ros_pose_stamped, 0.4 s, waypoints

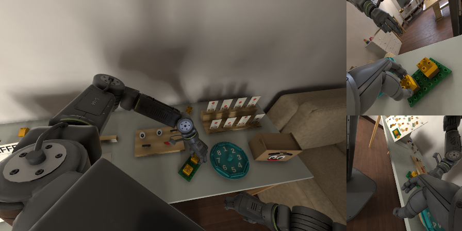R 263 -122 846, -1 0 -100, 7 100 0, 47, tips 13 9 104, 20 68 105, 5 69 105, -9 34 55, -18 32 50. L 382 76 801, 0 -1 -100, 20 98 -1, 26, tips 12 -18 104, 20 -57 105, 6 -56 105, -9 -36 47, -18 -35 43. Base. Head 31 50. Camera 117 39 1407, 55 33 -77, 52 -86 0
right_pose: {position: {x: 0.2629, y: -0.1216, z: 0.8464}, orientation: {x: -0.037, y: -0.999, z: -0.002, w: 0.003}}
right_gripper: {position: 0.0466}
right_thumb: {thumb_x: 0.0126, thumb_y: 0.0094, thumb_z: 0.1042}
right_index: {index_x: 0.0199, index_y: 0.0683, index_z: 0.1054}
right_middle: {middle_x: 0.0055, middle_y: 0.0689, middle_z: 0.1050}
right_ring: {ring_x: -0.0085, ring_y: 0.0342, ring_z: 0.0553}
right_little: {little_x: -0.0182, little_y: 0.0323, little_z: 0.0496}
left_pose: {position: {x: 0.3820, y: 0.0758, z: 0.8013}, orientation: {x: -0.099, y: -0.995, z: 0.004, w: 0.001}}
left_gripper: {position: 0.0261}
left_thumb: {thumb_x: 0.0119, thumb_y: -0.0177, thumb_z: 0.1043}
left_index: {index_x: 0.0205, index_y: -0.0569, index_z: 0.1053}
left_middle: {middle_x: 0.0055, middle_y: -0.0559, middle_z: 0.1045}
left_ring: {ring_x: -0.0089, ring_y: -0.0358, ring_z: 0.0472}
left_little: {little_x: -0.0183, little_y: -0.0354, little_z: 0.0428}
base: {forward: 0.0000, left: 0.0000, turn_left: 0.000}
head: {pan: 0.541, tilt: 0.878}

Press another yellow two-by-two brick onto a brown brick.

right_pose: {position: {x: 0.2640, y: -0.1218, z: 0.8463}, orientation: {x: -0.037, y: -0.999, z: -0.002, w: 0.003}}
right_thumb: {thumb_x: 0.0130, thumb_y: 0.0086, thumb_z: 0.1043}
right_index: {index_x: 0.0198, index_y: 0.0680, index_z: 0.1055}
right_middle: {middle_x: 0.0054, middle_y: 0.0690, middle_z: 0.1050}
right_ring: {ring_x: -0.0085, ring_y: 0.0342, ring_z: 0.0554}
right_little: {little_x: -0.0179, little_y: 0.0323, little_z: 0.0496}
left_pose: {position: {x: 0.3818, y: 0.0758, z: 0.8009}, orientation: {x: -0.104, y: -0.995, z: 0.000, w: -0.002}}
left_gripper: {position: 0.0266}
left_thumb: {thumb_x: 0.0125, thumb_y: -0.0165, thumb_z: 0.1044}
left_index: {index_x: 0.0204, index_y: -0.0580, index_z: 0.1052}
left_middle: {middle_x: 0.0054, middle_y: -0.0569, middle_z: 0.1045}
left_ring: {ring_x: -0.0081, ring_y: -0.0351, ring_z: 0.0477}
left_little: {little_x: -0.0178, little_y: -0.0349, little_z: 0.0432}
base: {forward: -0.0001, left: 0.0001, turn_left: 0.000}
head: {pan: 0.528, tilt: 0.876}
